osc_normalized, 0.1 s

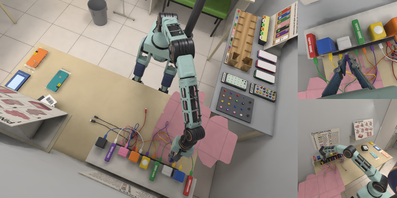R 698 295 146, 34 -2 -94, -4 -100 1, 11. Base. Camera 819 102 1105, -38 -4 -92, -34 93 10

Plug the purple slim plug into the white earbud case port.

[0.014, 0.000, -0.002, 0.000, 0.000, 0.000, 1.00, 0.000, 0.000, 0.000]
